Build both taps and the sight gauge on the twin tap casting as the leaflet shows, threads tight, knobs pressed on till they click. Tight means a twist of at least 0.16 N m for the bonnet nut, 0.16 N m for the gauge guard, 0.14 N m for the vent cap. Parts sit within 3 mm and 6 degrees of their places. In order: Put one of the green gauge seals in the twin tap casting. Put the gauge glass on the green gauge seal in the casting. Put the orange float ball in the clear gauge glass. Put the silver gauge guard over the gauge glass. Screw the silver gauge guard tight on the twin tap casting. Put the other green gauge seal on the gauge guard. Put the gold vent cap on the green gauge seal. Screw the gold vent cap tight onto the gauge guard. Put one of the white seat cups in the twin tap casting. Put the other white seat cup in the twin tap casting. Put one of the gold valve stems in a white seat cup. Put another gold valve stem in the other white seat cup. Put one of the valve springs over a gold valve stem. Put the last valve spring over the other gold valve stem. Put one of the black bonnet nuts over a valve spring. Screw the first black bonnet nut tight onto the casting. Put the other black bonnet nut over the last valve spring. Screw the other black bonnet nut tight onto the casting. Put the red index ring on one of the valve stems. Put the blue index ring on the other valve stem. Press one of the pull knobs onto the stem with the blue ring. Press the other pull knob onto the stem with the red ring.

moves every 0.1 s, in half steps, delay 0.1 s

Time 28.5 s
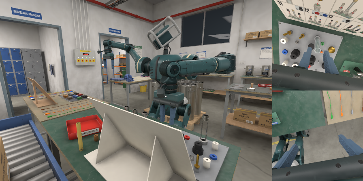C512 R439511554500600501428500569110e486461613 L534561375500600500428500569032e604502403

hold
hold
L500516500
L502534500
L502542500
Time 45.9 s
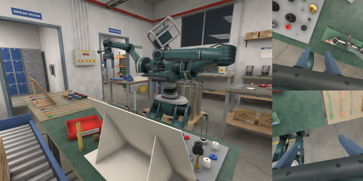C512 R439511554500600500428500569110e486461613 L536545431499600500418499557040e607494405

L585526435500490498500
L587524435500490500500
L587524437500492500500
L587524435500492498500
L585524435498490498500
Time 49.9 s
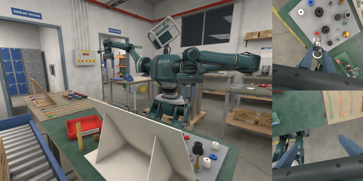C512 R439511554500600501428500569110e486461613 L565544410500600500400500502025e639502414

L416444554506464499500
L415446550508464497500
L415444548509464494500e400452486
L415444548509464494500e402450496
L415444550507464495500e402448506
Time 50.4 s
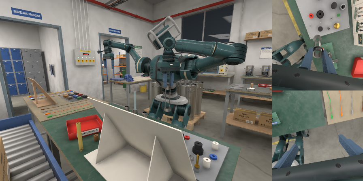C512 R439511554500600501428500569110e486461613 L543530424503600505405504470025e614490406

L417446550507464493500e405452514
L415444548509464492500e404452522
L415446548509466492500
L415446548507466493500
L413448551507464491500
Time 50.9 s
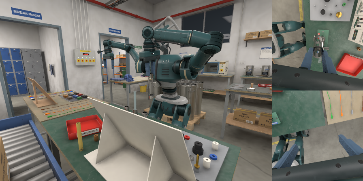C512 R439511554500600501428500569110e486461613 L519514438507599515422515439025e583475413

L415454548507464491500
L422470543506466489500
L433486535506466489500
L453512522506466489500
L471534509506468489500
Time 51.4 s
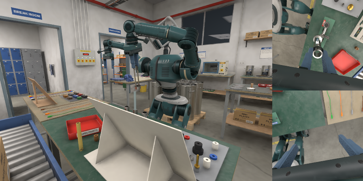C512 R439511554500600501428500569110e486461613 L500506448511597522444524421025e566471422

L488540500505474491500
L496532499501484496500
L500518500
hold
hold
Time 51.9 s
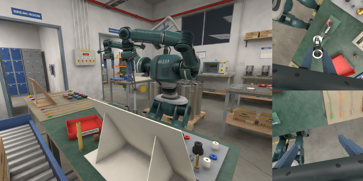C512 R439511554500600501428500569110e486461613 L496514449512596527461529413025e562475422

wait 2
L500502500
L500506498
L500508498
L502508500
L503504504
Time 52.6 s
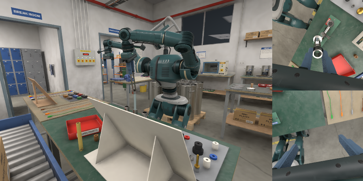C512 R439511554500600501428500569110e486461613 L496515449511596527461529413025e563475422

L503500506
L503498506
L503500506
L501504506
L501506504e500494502
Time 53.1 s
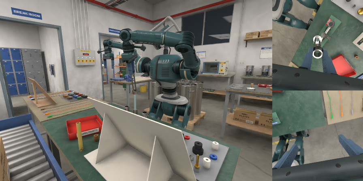C512 R439511554500600501428500569110e486461613 L497515450511596527461529413025e563475421

hold
hold
hold
L503498508490500504500
L507498517481500507500
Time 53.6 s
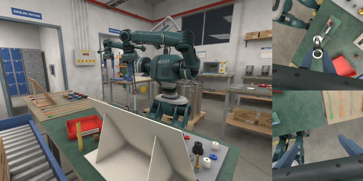C512 R439511554500600501428500569110e486461613 L497516450511596526461529413025e563475421

L510500525475500510500
L512504526473500510500
L512512524475500510500
L510522523479500508500
L505540515487498506500
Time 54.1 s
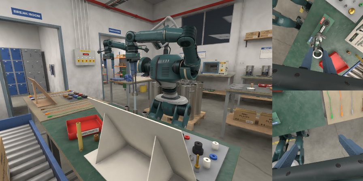C512 R439511554500600501428500569110e486461613 L500519457502600503459503409025e567467424

L504558510492500503500
L502566502498500500500
L500568500
L500556500
L500544502
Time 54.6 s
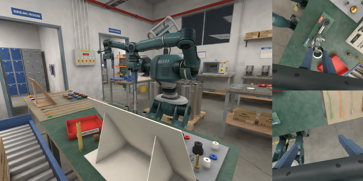C512 R439511554500600501428500569110e486461613 L500533458501600500460500408025e565471422

L500522500
L500508500
hold
hold
L500498500
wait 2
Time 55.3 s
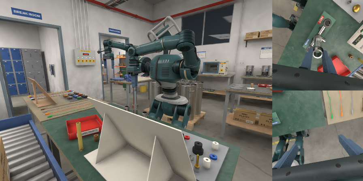C512 R439511554500600501428500569110e486461613 L500538458501600500460500409025e564474421

L500508500
L500516500
L500520500e496500503
L498516500e498498502
L500510500e498502500
L500508500498502500500
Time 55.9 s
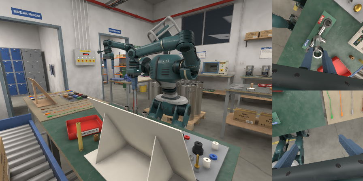C512 R439511554500600501428500569110e486461613 L500541458501600500460500409025e563474421

L502506500498516500500
L500504500500530500500
L500504500500538500500
L500502500500540502500
L500502500500540502500
